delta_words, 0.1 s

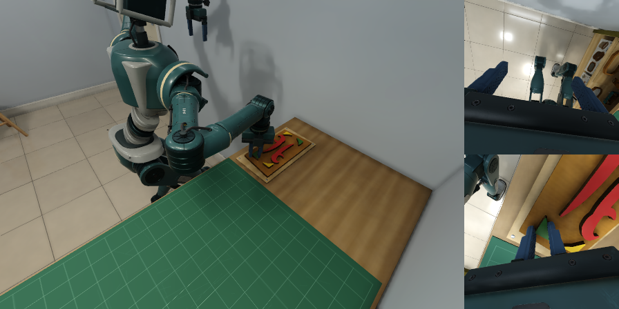R 107 549 571, 0 100 0, 100 0 -5, 21. L -167 308 1190, 0 100 0, 68 0 -73, 110. Base. Camera 578, 2 70 72, 100 -4 0

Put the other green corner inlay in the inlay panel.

R down 1 open 15 L right 0 B500500500
